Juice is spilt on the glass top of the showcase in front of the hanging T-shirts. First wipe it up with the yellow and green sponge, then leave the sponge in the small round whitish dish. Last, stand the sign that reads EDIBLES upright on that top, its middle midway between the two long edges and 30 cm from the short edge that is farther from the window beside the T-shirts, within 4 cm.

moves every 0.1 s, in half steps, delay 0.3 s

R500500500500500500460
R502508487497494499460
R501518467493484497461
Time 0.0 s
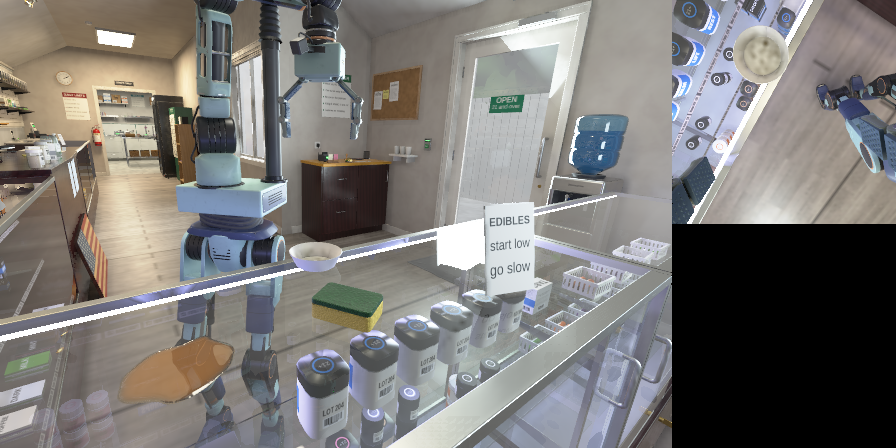C516 R490502435500600500402500519138e421416487

R501528448490476495500
R502534438489470493500
R504536434487466494500
R505536431487466494500
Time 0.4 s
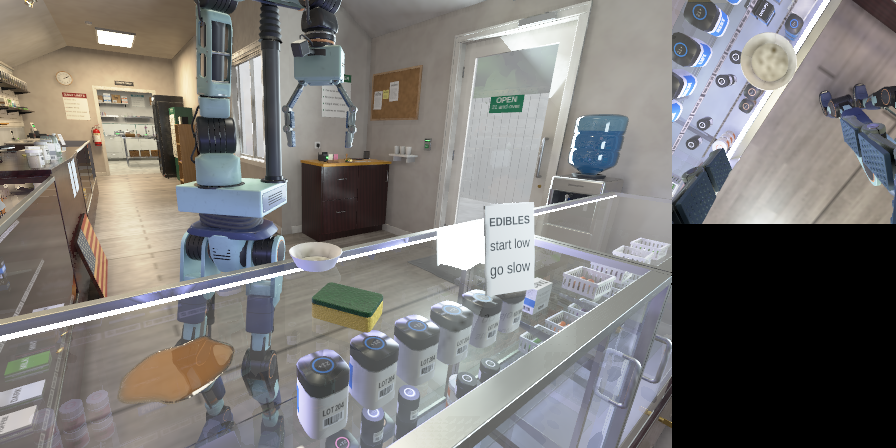C516 R490506429503600495400503509098e421416484

R503538432487468494500
R503536432486468492500
R503536432486466492500
R503536432486466492500
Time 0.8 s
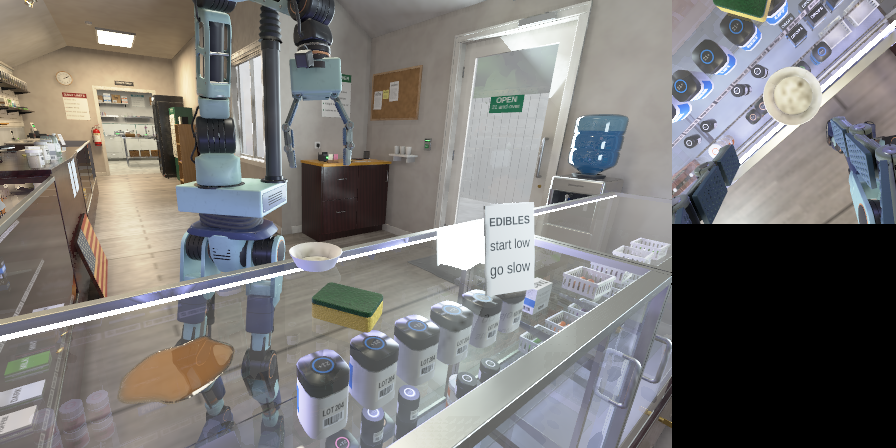C516 R491514414509599488402507483096e422418477

R505538431486466492500
R503538432486468492500
R504536434486468492500
R504536434485466495500
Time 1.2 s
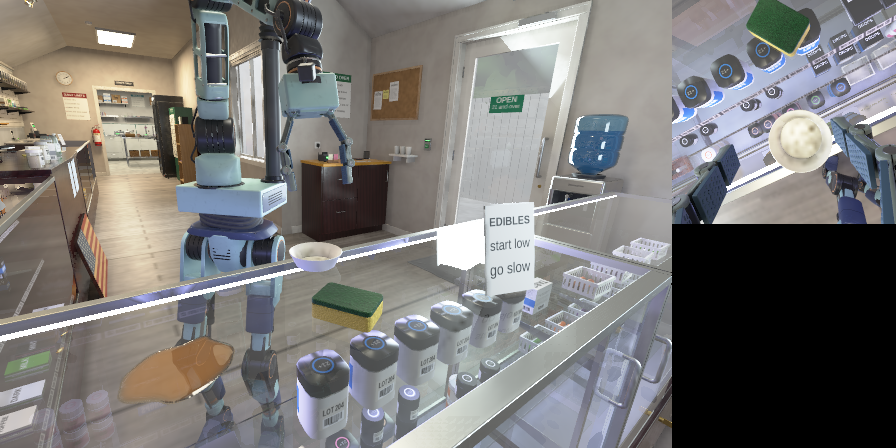C516 R492522399519597482410510458096e422421469

R503536432485466495500
R503538432486468492500
R503536432486468492500
R504536434486466492500
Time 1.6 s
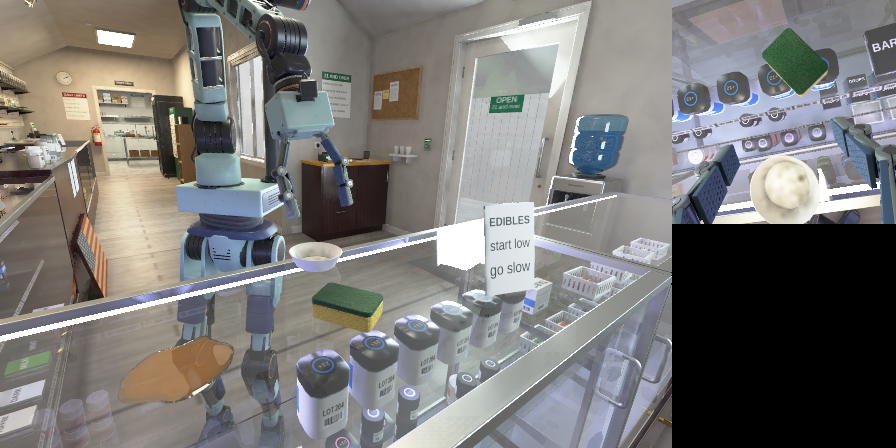C516 R493530385528594479424508435096e420426457

R507540435486466492500
R510544440487468494500
R514544454489472493500
R516540473491478494500
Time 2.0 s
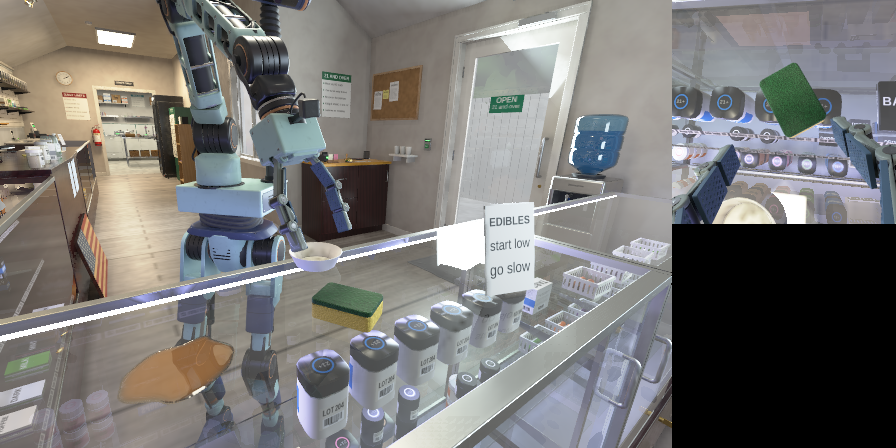C516 R495538370538590478443504418096e415436443

R512526488493486497500
R505510497
hold
hold
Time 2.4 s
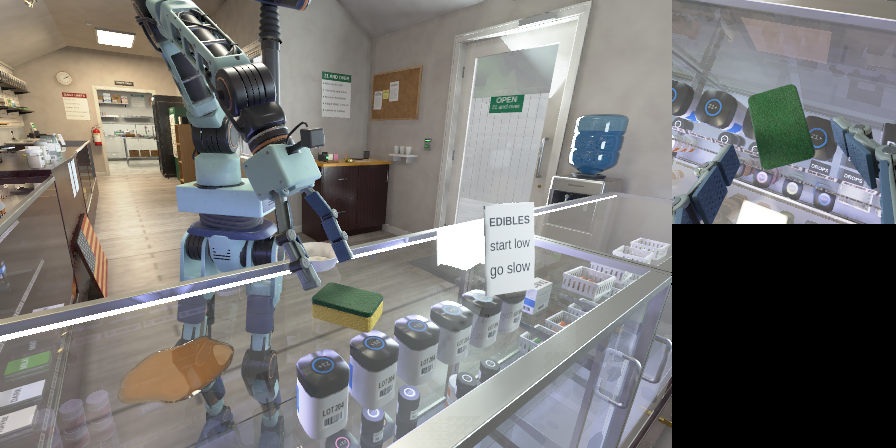C516 R497547363545587480458501409096e412446433

R503502501500500500488
R509512499
R514524496
R517534494500502500500
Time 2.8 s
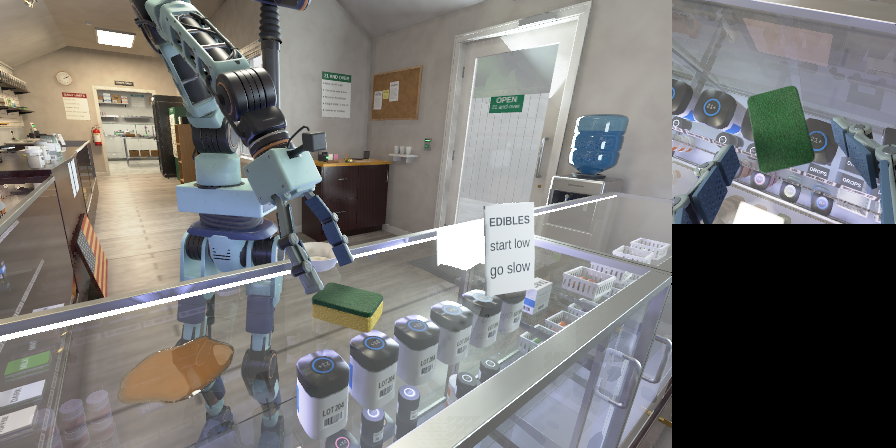C516 R498547363545587479458500409096e412446433

R518534496
R518530498
R512524497
R508512498
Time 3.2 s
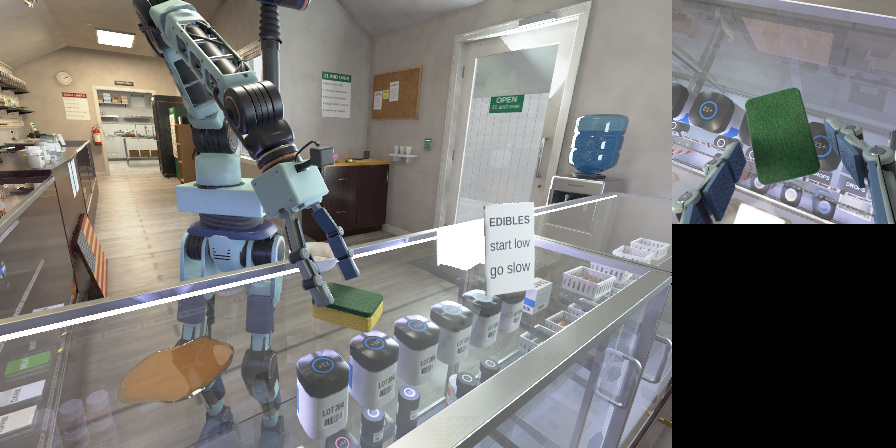C516 R501553362545587479458500409084e416449430

hold
hold
R500500500500502500461
hold
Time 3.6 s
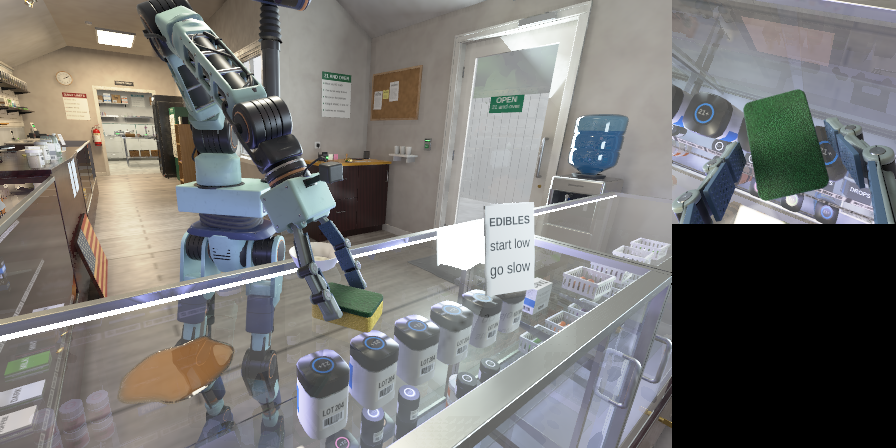C516 R503556362545587479458500409084e418451429

hold
hold
hold
hold
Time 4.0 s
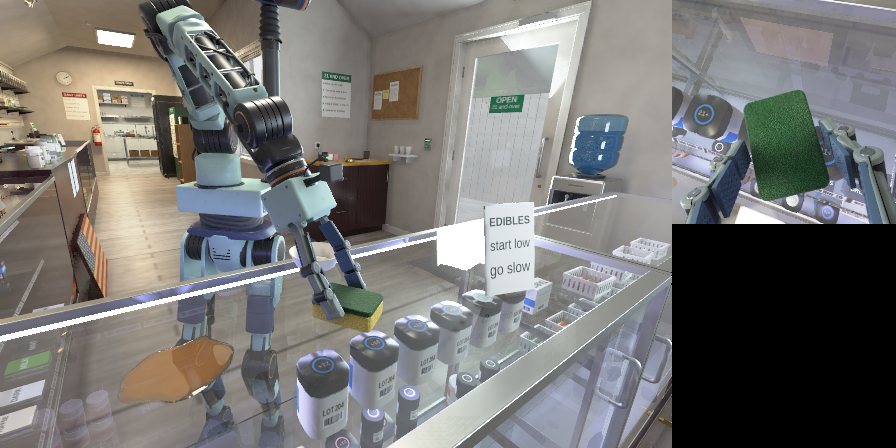C516 R503556362545587479457500410062e418451429

R500502500500500500496
hold
R500502500
hold
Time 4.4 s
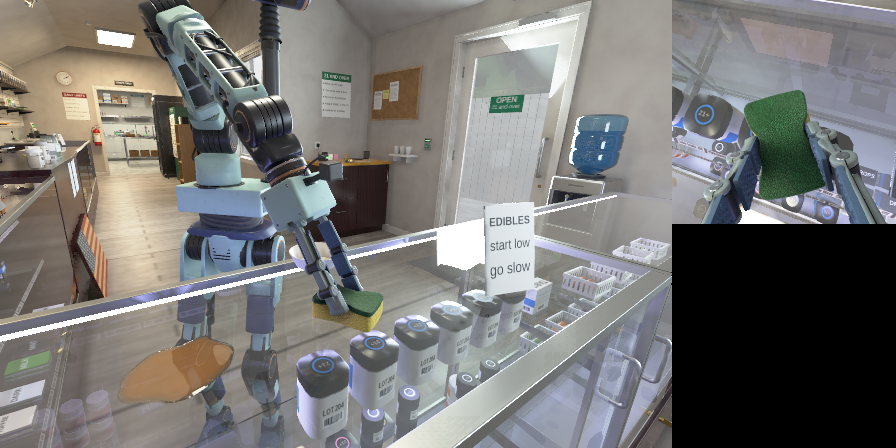C516 R503556362545587478457500410047e418451429

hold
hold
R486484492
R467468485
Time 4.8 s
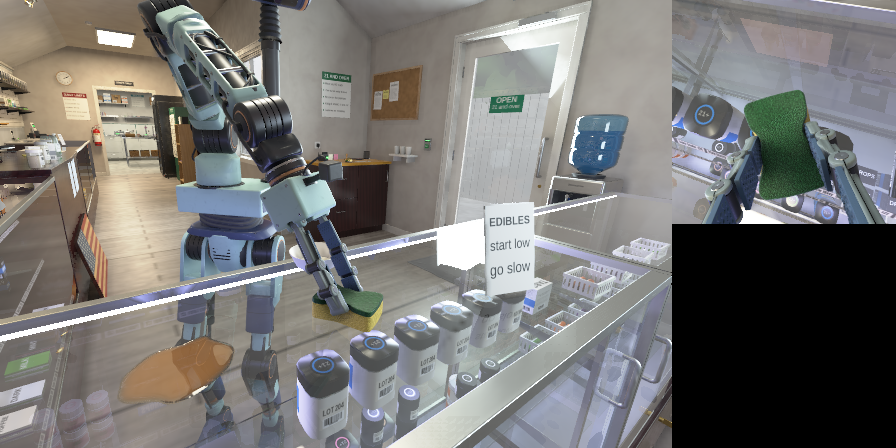C516 R503556362545587478457500410046e418451429

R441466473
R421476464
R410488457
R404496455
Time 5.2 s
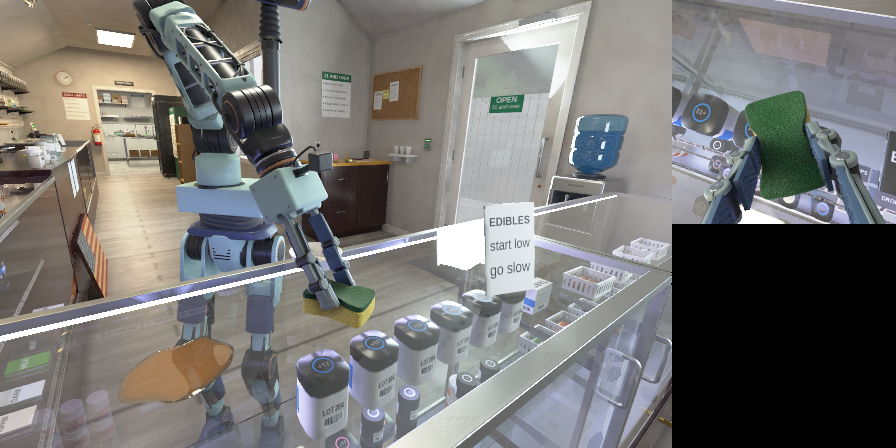C516 R496551358545587478457500410050e412449430

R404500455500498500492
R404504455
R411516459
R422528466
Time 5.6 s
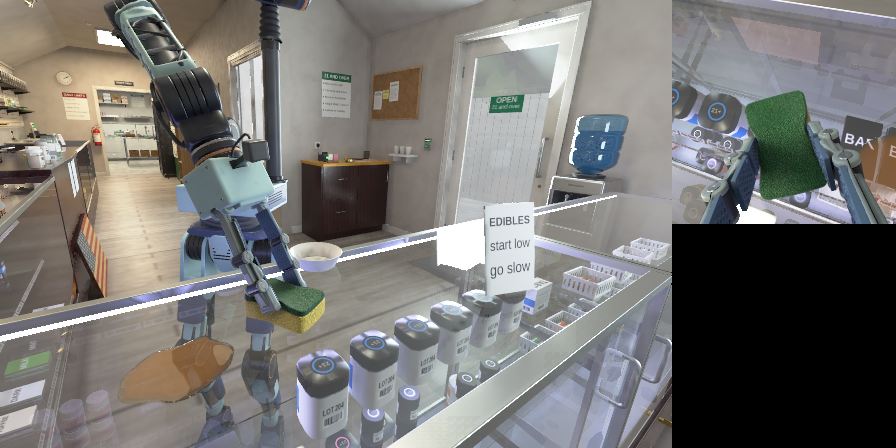C516 R476549349545587479458500409050e399452429

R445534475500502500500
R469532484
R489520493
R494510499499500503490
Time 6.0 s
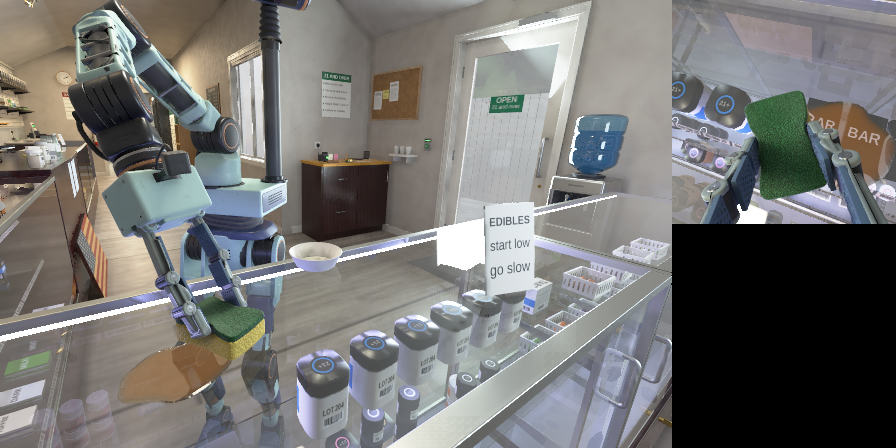C516 R459554341546586479457500410047e390458426

R497506499501500502490
hold
R497506499500500500506
hold
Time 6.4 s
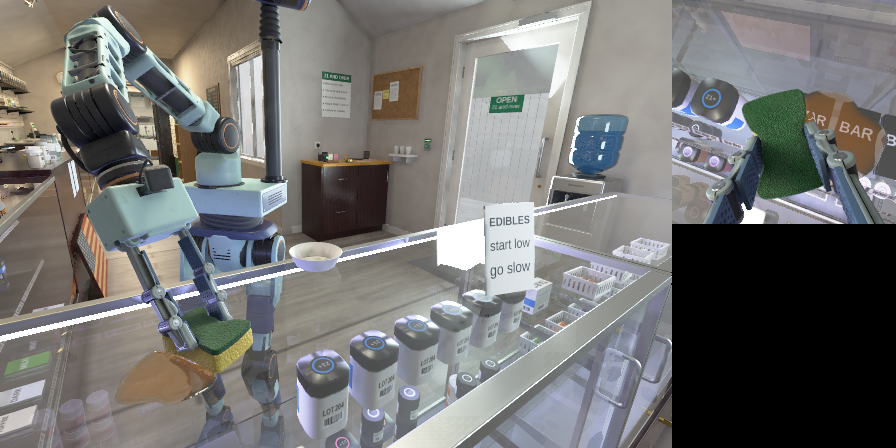C516 R458556340546586479458500409039e389460426

hold
R500504500
R500504500501502502497
hold
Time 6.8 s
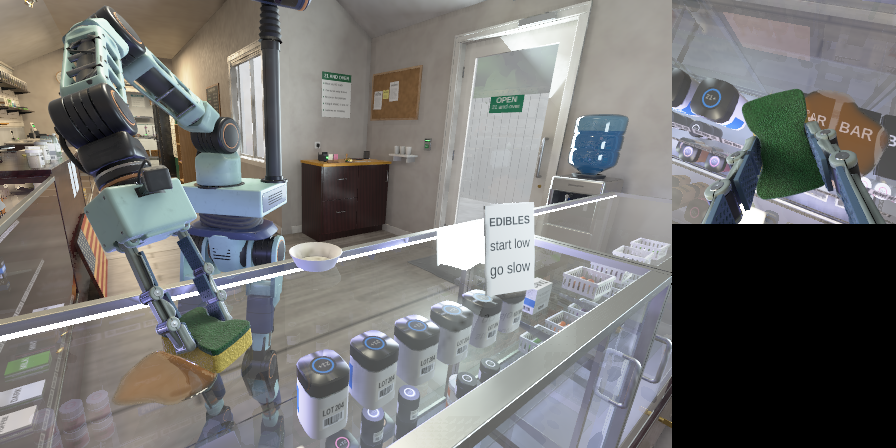C516 R458556340546586479458500409047e389460425

hold
R481506493
R463508483
R456508471
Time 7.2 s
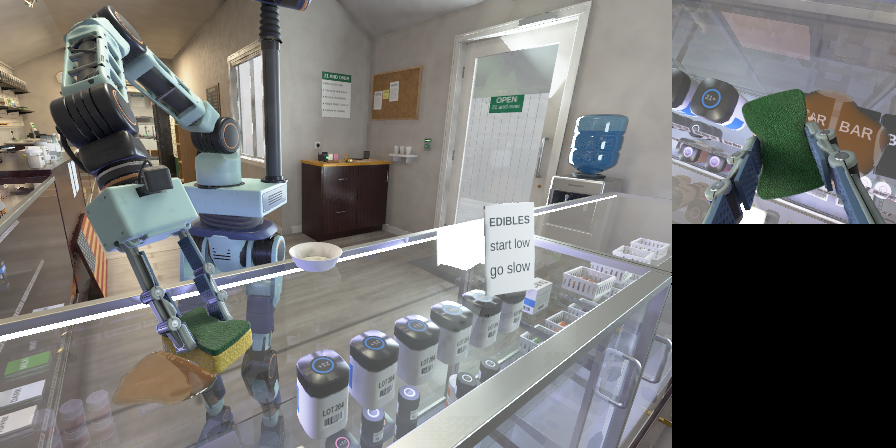C516 R458556340546586479457500410046e389460426

R461508460
R471506452
R479506447
R491506444
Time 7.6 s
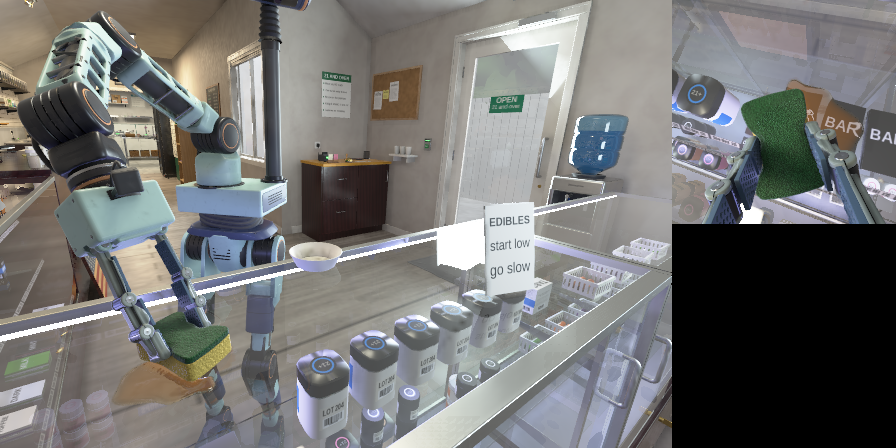C516 R450557334546586479457501410046e387464424

R504506446
R525508461
R541508482
R547506508498500501500
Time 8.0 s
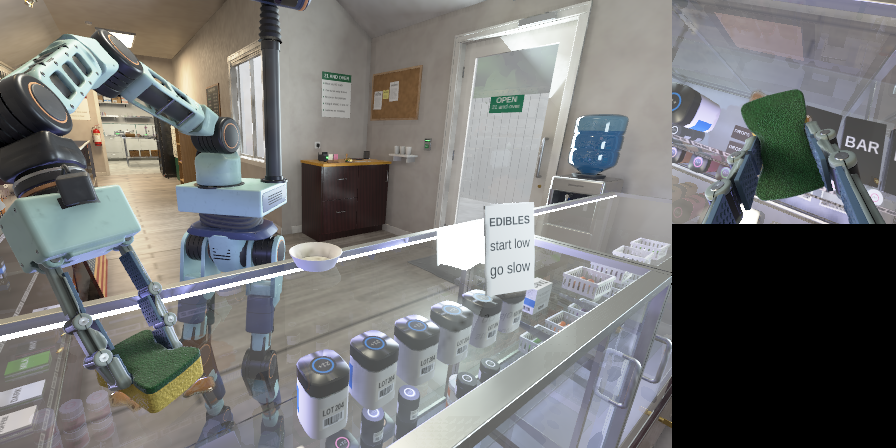C516 R448557323546586479457501410046e391474418

R546506528
R541506543
R533504550
R524504551
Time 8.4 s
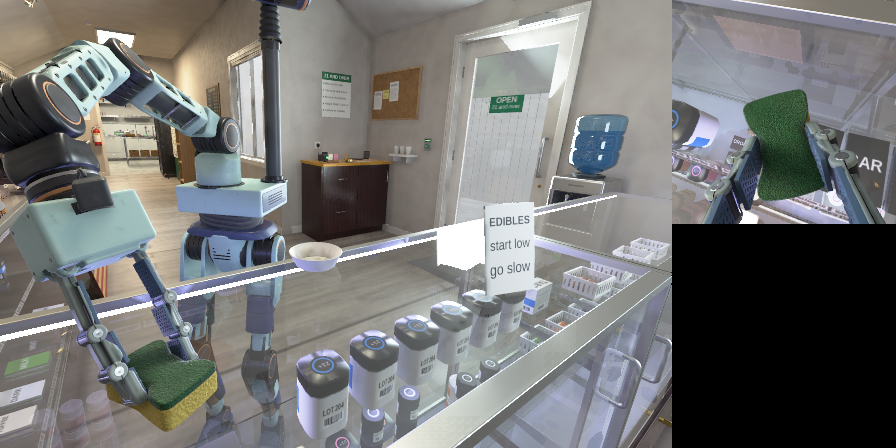C516 R456557323546586478457500410046e396473418

R514506545
R506506529
hold
hold
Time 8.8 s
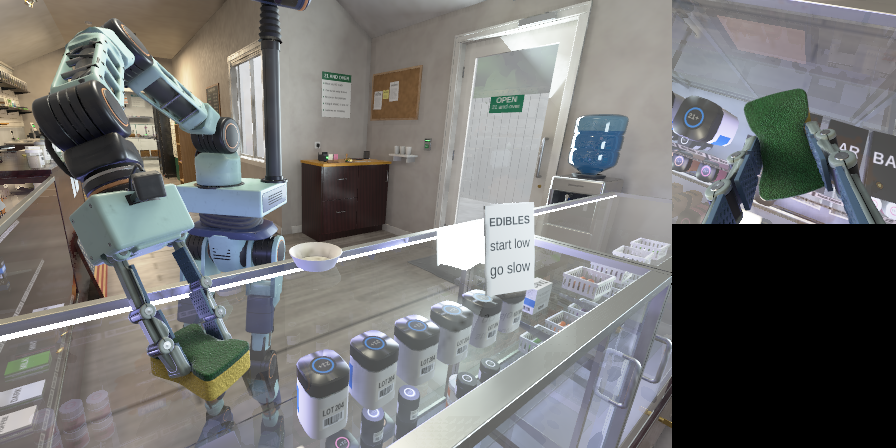C516 R460557333545586478457499410046e394465422

hold
R509488515502496499500e490494506
R514470531500494496500
R522454550498492492500
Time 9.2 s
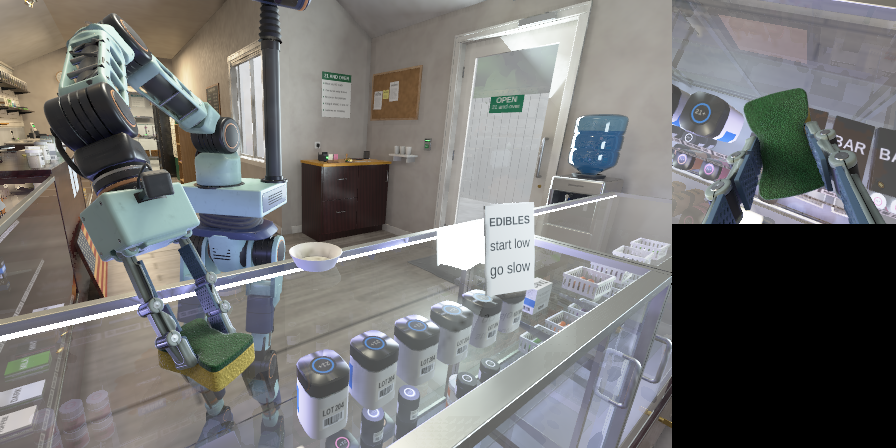C516 R460557334545586478457499410046e393464422

R526448566498490489500
R532460579498488489500
R536474588497488488500
R537486595499488487500
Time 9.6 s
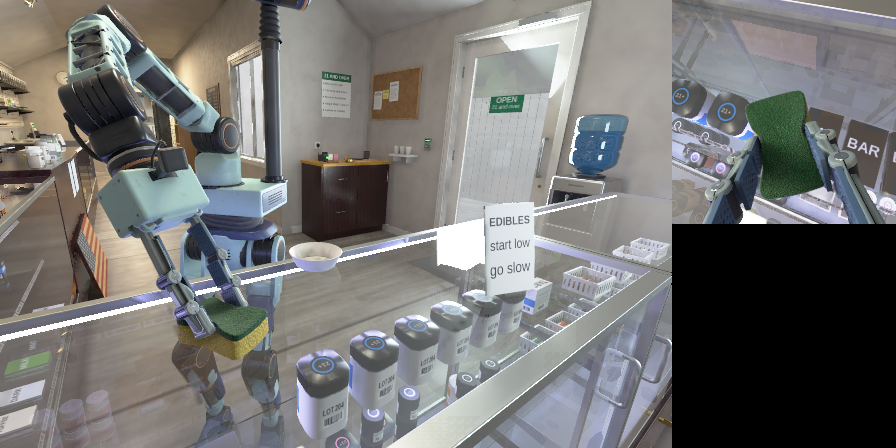C516 R465548344551584479462500407046e388457428

R536490593499488487500
R536494593497488488500
R537494595497486488500
R537494595500486488500
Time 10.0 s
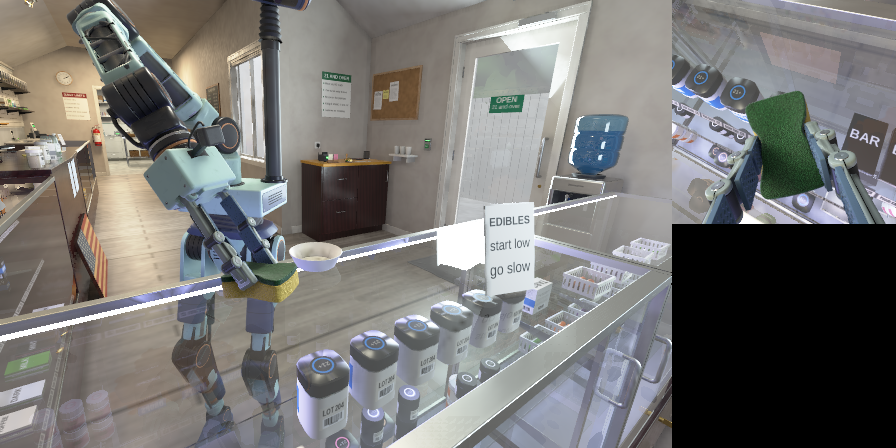C516 R472545364560578482470501404046e380450436

R537494590500488488500
R538492592497488488500
R536492593497486488500
R534494589497488488500
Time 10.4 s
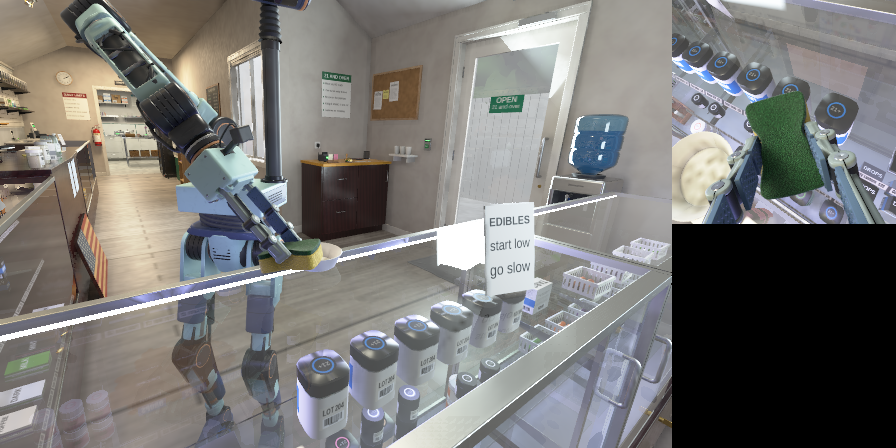C516 R480543384567573486479501402046e374448441

R531494582498490489500
R525496564499490491500
R516498542
R507498519501496497500
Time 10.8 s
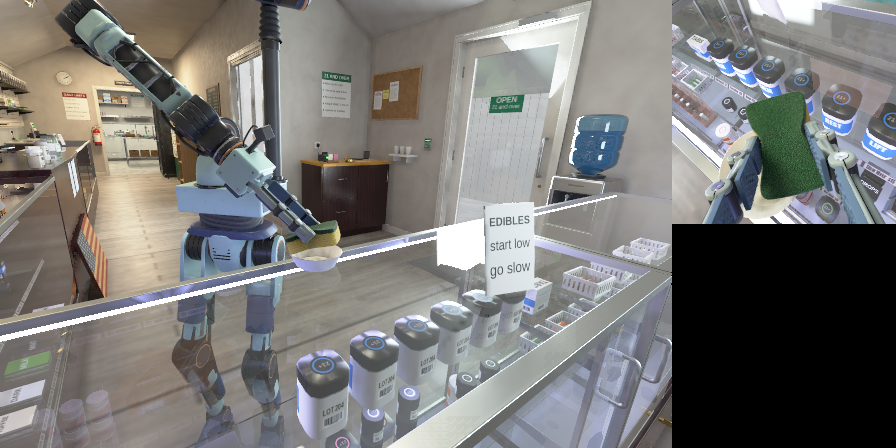C516 R487542404574566490487500401046e369449443

R504498507
R500500500502498499500
hold
hold
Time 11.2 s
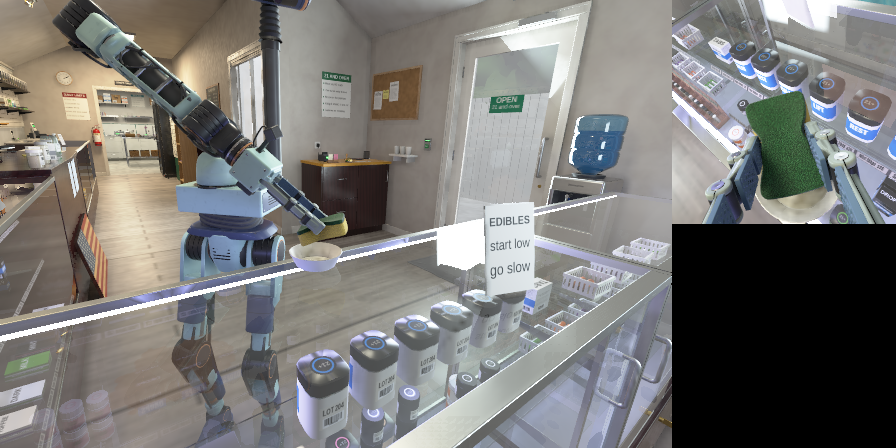C516 R489541410576564492491499400046e367450443

R500514500
R499528498
R499534498
R497534499
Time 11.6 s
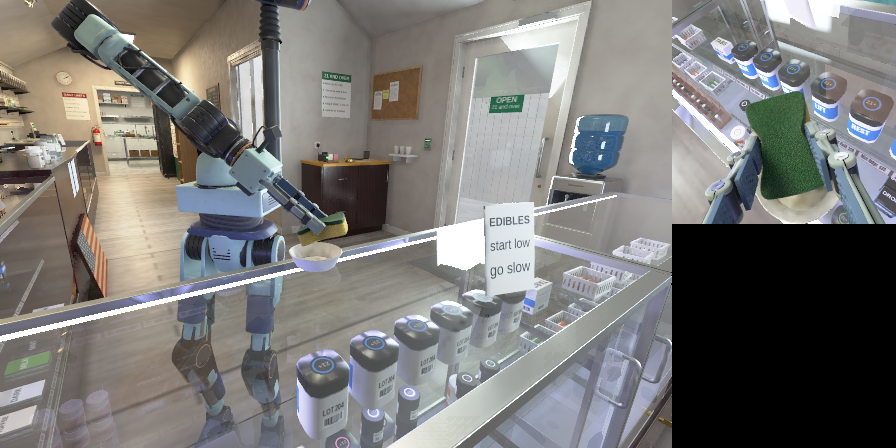C516 R489543410576564493491500400046e367451442

R498530501
R497526499500500500527
R497514499
hold
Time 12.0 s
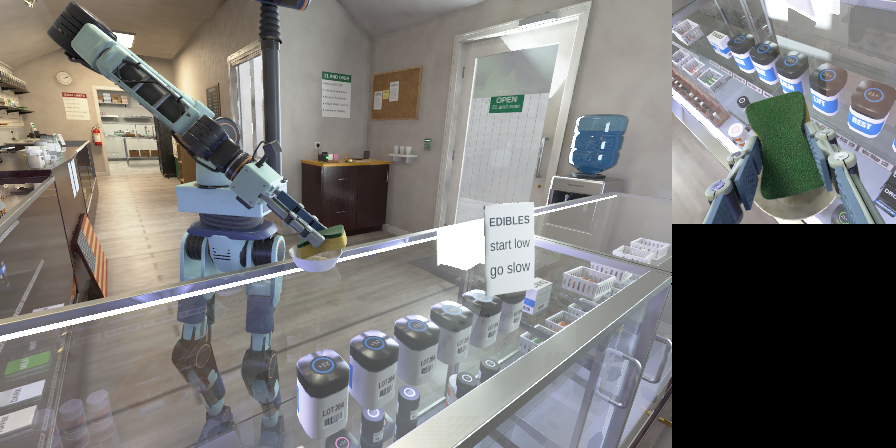C516 R489550409576564493491500400046e367456438

R500500500
hold
hold
hold
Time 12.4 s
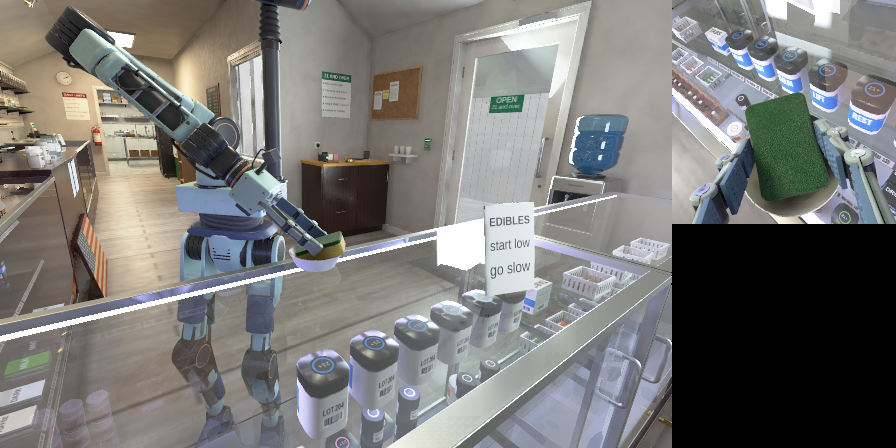C516 R489552409577564493491500400073e367457437

hold
R485486502
R469468503
R469454503498500501500
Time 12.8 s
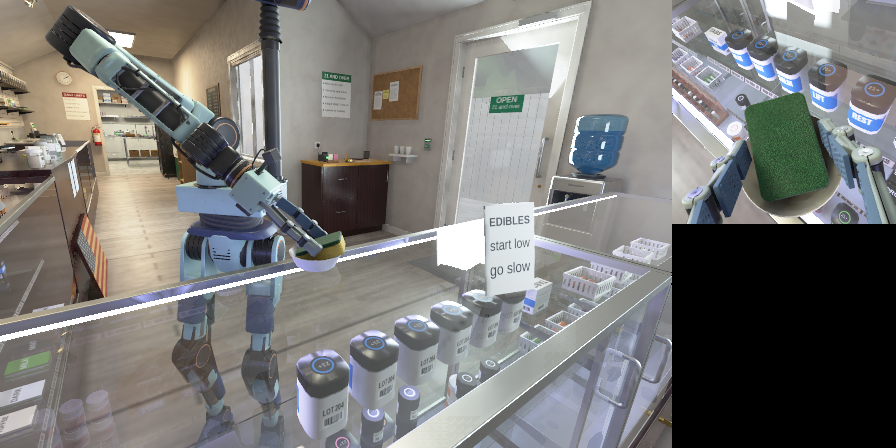C516 R489552409576564493491500400073e367457437

R486446499497498502500
R518438491496492505500
R547436485495490508472
R573450481494488509500
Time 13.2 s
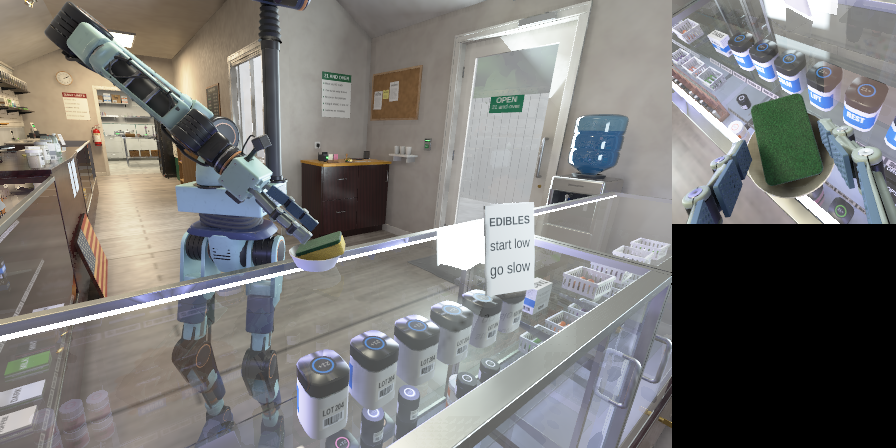C516 R483543410576565493491499400073e362451445

R587464477491488508500
R590474475491488508500
R593476476491488508500
R593476476491490508500
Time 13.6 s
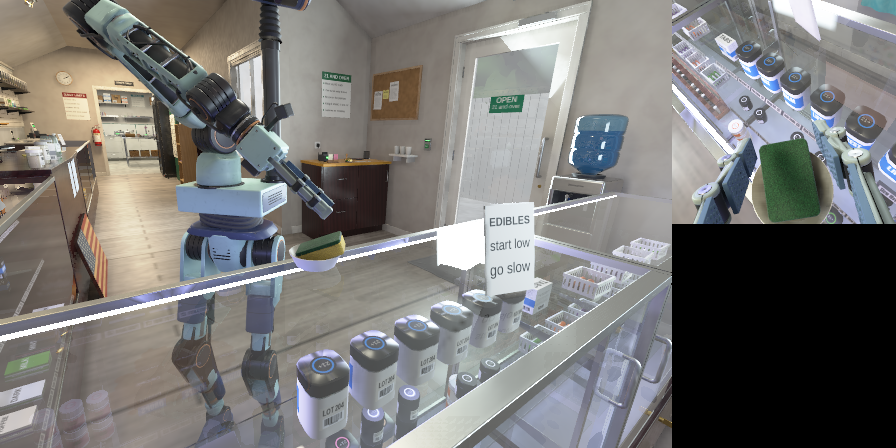C516 R497531406572569496500494400049e377443444

R593476476491490508500
R593476476491488508500
R593476476491488508500
R593476476491490508500
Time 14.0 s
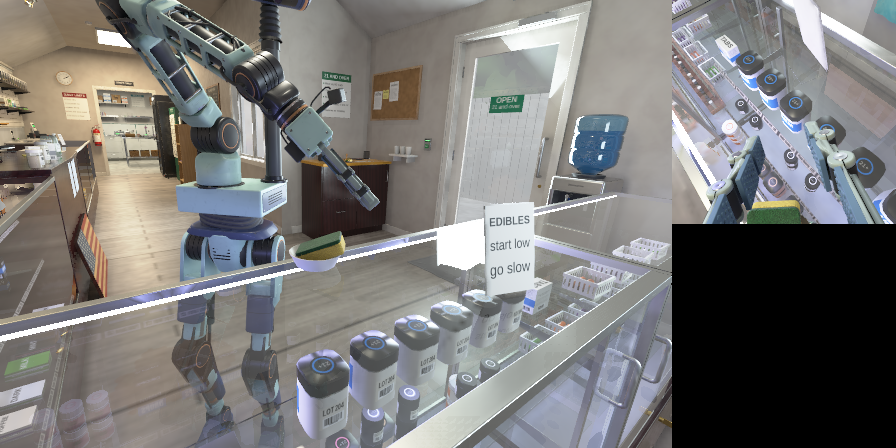C516 R518526401568574498510488401045e398441438

R591476477492490510500
R593476476491490508500
R593478476491490508500
R589478476491490508500
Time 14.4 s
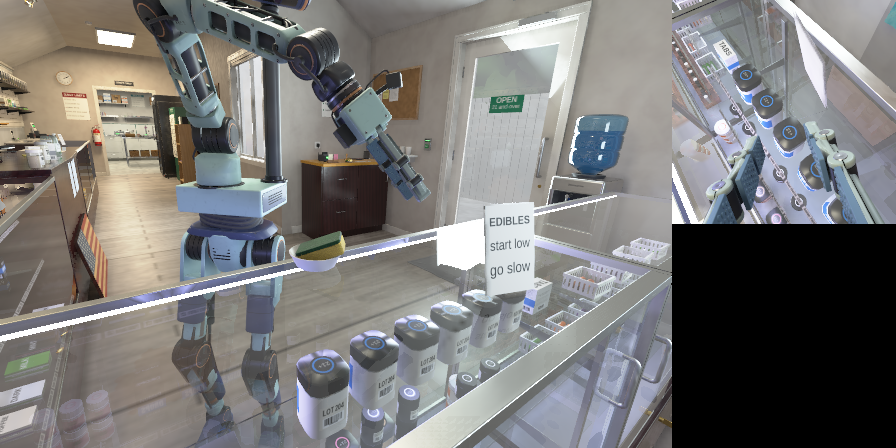C516 R538520396562578500520483404045e419445434

R581478478490490506500
R564482482491492505500
R544488487495496503500
R524492493
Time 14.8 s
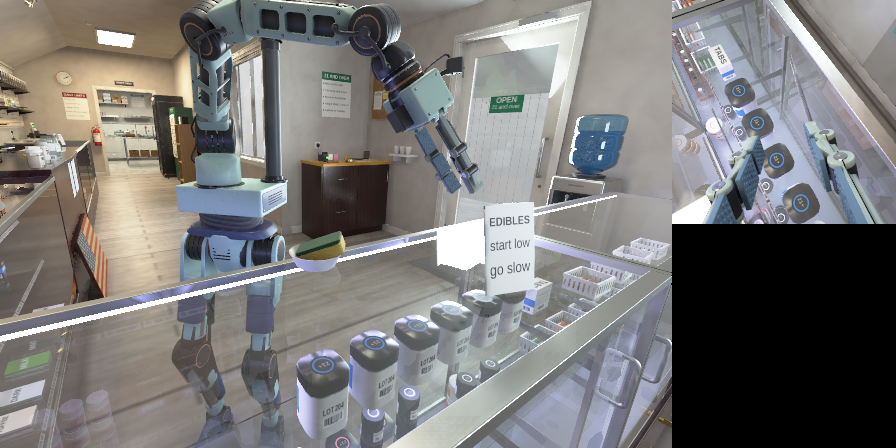C516 R558515391557582500530480407045e441454433

hold
hold
R499500498499500498500
hold
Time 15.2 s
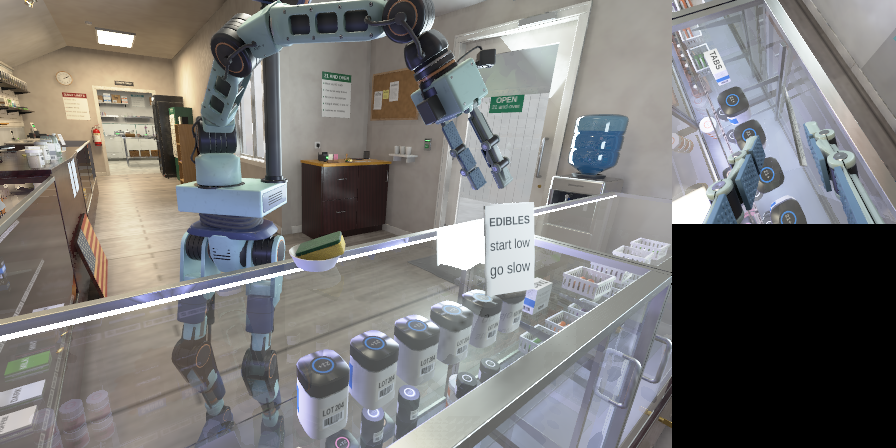C516 R564514390556583500532478408045e449459434

R502502499500500500485
R511514498
R521528496
R529538494
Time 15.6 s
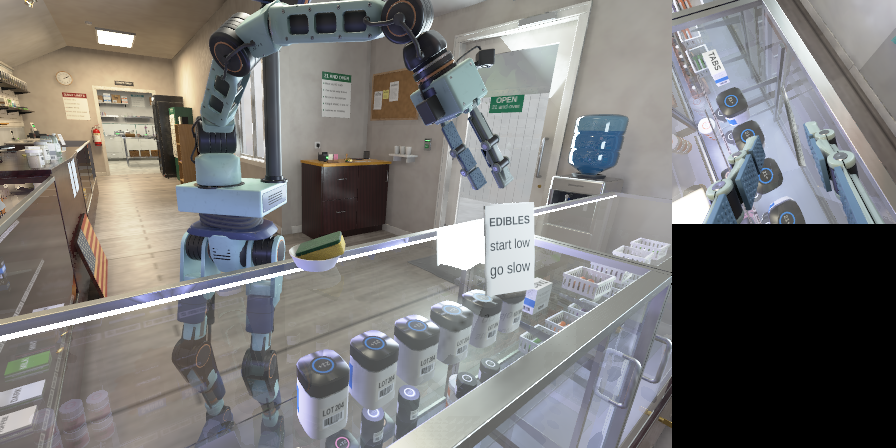C516 R564514390556583500532478408044e449459434

R534540493
R534542493
R532540494497502499500
R527534495
